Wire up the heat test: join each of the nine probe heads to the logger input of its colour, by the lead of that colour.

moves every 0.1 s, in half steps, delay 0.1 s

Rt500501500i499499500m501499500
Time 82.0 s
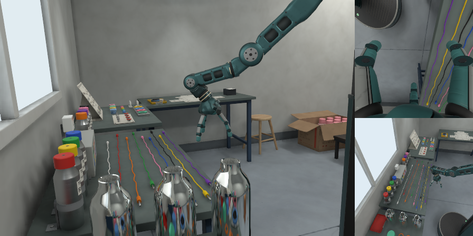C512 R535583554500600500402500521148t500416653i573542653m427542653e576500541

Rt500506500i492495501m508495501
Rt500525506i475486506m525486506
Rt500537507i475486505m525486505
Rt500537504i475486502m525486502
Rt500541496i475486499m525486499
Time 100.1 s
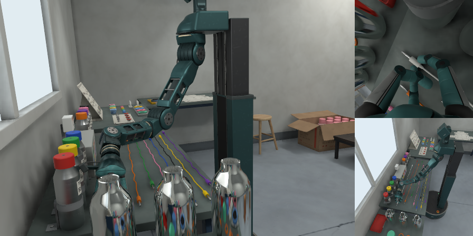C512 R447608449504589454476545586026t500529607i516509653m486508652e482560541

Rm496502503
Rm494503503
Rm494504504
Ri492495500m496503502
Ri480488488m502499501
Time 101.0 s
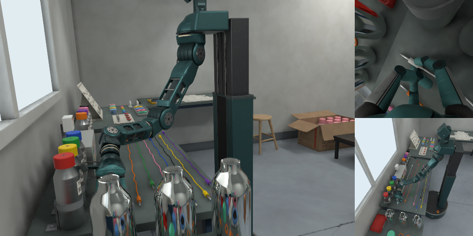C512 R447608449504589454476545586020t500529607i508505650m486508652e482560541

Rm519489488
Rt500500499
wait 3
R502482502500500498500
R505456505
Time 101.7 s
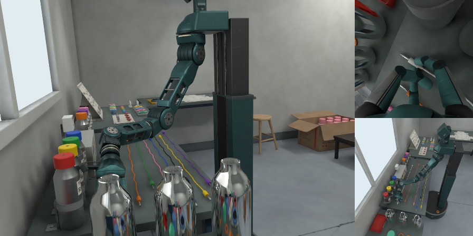C512 R447608449504589454476545586020t500529606i508505650m486508652e483560542

R511424512497498497500
R518404525494496493500
R525392548494494489500
R529390567493494485500
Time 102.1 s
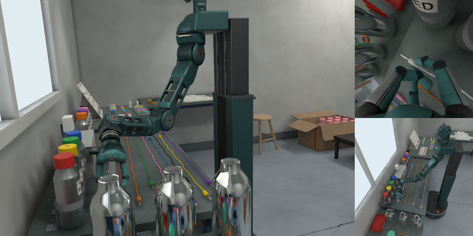C512 R450591453508587452476549584020t500529606i508505650m486508652e484563545

R523394587494498481500
R514404601495504479500
R500414613495512477500
R487424618497518476500
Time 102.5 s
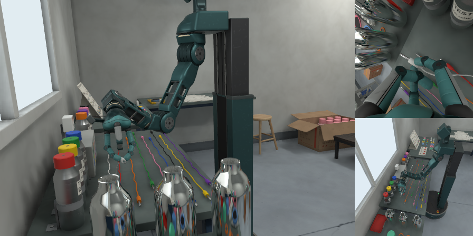C512 R455569472518583447484556581020t500529606i508505650m486508652e483568555

R474434622499524476500
R466444626497530476500
R461456631495534479500
R460470636495534485500
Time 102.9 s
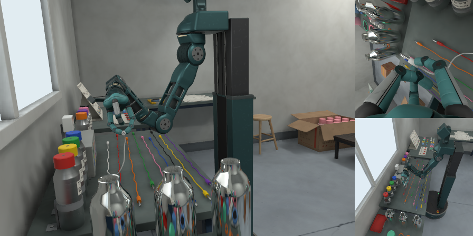C512 R450556498520578440509559580020t500529606i508505650m486508652e480570568

R460484636496536493500
R461496638498540498500
R463506637499542504500
R464510637499546506500
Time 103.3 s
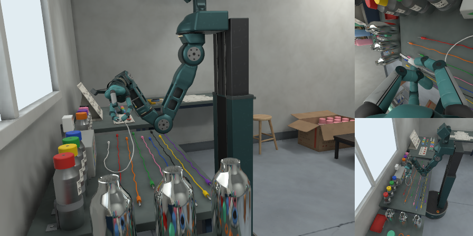C512 R442553527505575434533561572020t500529606i508505650m486508652e484574583

R466514636503552505500
R468516636505556503500
R466522636506560501500
R464528633508564498500
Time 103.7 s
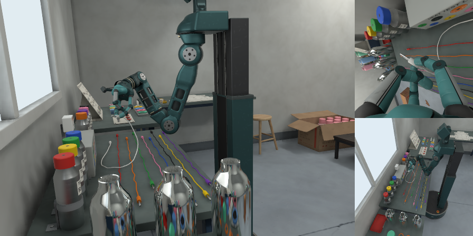C512 R435556556478575438556562555020t500529606i508505650m486508652e495578593

R454540625513566495500
R445554612519564494500
R437574594525556492500
R434588574531548491500
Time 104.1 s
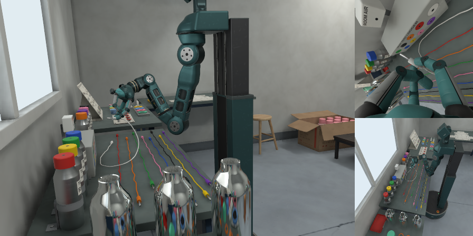C512 R425565582457582461578555530020t500529606i508505650m486508652e502580593

R445590547529534494500
R461584527525520494500
R476566513516510497500
R487544505508504500500
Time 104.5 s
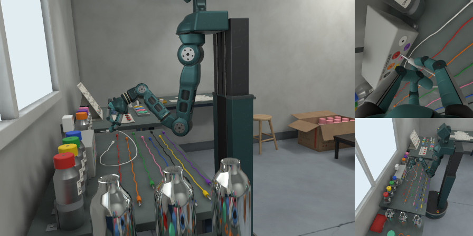C512 R415583591456589486586546522020t500529606i508505650m486508652e506581589

R494522499
R498510498
hold
hold
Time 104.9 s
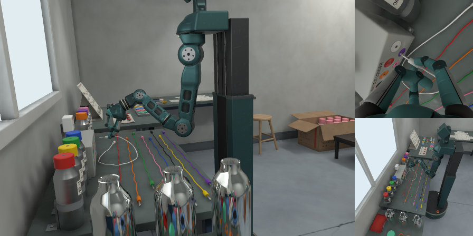C512 R414587592456589488586546522020t500529606i508505650m486508652e508581588

hold
hold
hold
hold
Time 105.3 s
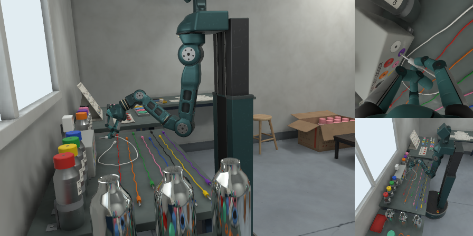C512 R414588592456589488586546522020t500529606i508505650m486508652e508581588

hold
hold
R494500501502504500500
R490500500502508500500
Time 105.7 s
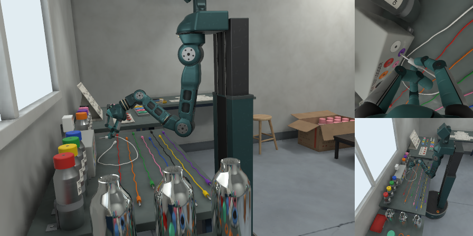C512 R414588592456589489586546522020t500529606i508505650m486508652e508581588

R487500499500510500500
R487502499500510500500
R485502499
R485500497
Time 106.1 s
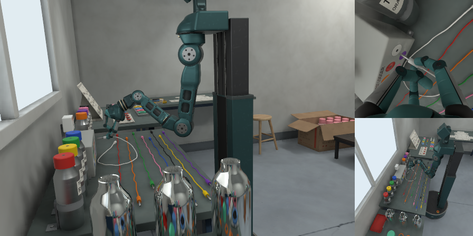C512 R411588592455589492588545516020t500529606i508505650m486508652e507581588

R487498497500502500500
R489500496
R489500496
R489498496
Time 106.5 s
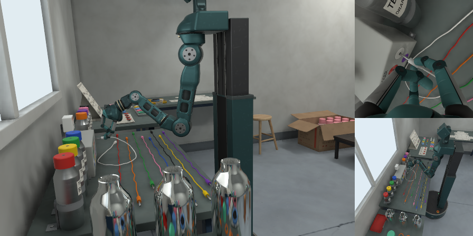C512 R408588591456589493588545515020t500529606i508505650m486508652e504580588

R493498497
hold
hold
hold
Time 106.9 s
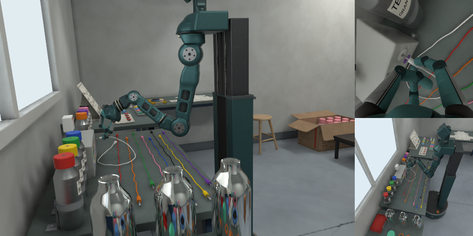C512 R407588591456589493588545515020t500529606i508505650m486508652e503580588

hold
R498500498
R493498497
R489498496
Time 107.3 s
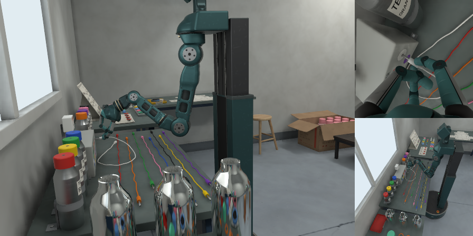C512 R407588591456589493588545515020t500529606i508505650m486508652e502580588

R487498497
R487498497
R487498497
R489498496
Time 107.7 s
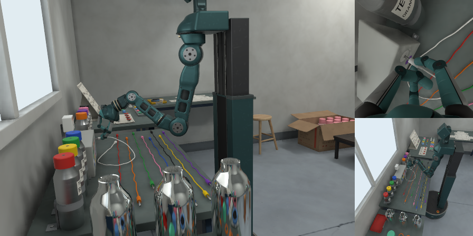C512 R405588590456589493588545515020t500529606i508505650m486508652e500580588

hold
hold
hold
Rt500500499i498499496m499501500
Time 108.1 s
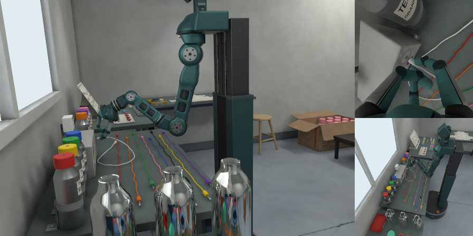C512 R404588590456589493588545515020t500529606i508505650m486508652e500580588

Ri510506499m496502500
Ri510506499m496502500
Rt500500501i510506498m497502499
Ri505503502m501500500
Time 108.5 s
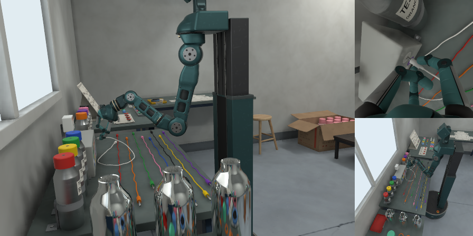C512 R403587590455589493588545515030t500529605i517510648m482510652e500579588

Ri500500503
Ri497498504m503499501
hold
hold
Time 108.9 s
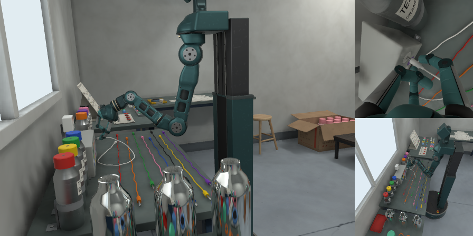C512 R404587590455589493588545515028t500529606i517510652m484509653e500580588

hold
hold
R513502501500492500500
R523504503500484500500
R523506503500488500500
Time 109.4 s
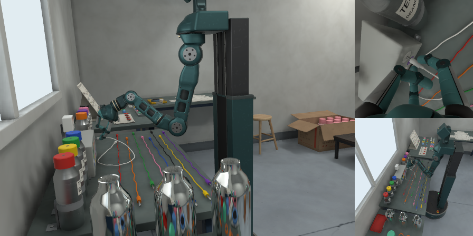C512 R405588590456589491587545518027t500529606i516509652m484509653e502580589

R517506502i500500501
hold
R502502502
hold
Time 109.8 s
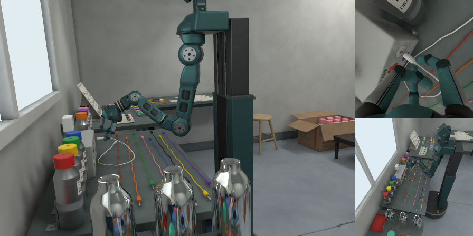C512 R408589590456589489587545521027t500529606i516509653m484509653e504580589

hold
Ri492495500m508495500
Ri488493497m512493497
hold
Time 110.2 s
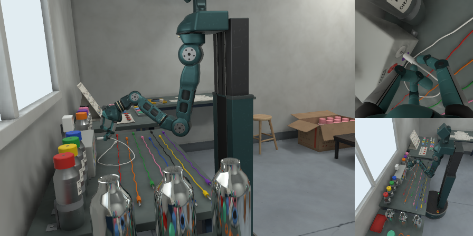C512 R408589590456589489587545521019t500529606i510506653m490506653e504580589

Ri492495496m508495496
Ri487493493m513493493
Ri483490489m517490489
Ri480489487m519489488
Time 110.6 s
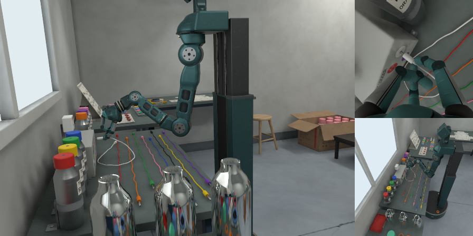C512 R409589590456589489587545521017t500529606i509505653m491505652e504580589

Rt500500499i480488486m520488486
Ri480488485m520488485
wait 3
R496500499
R491500498
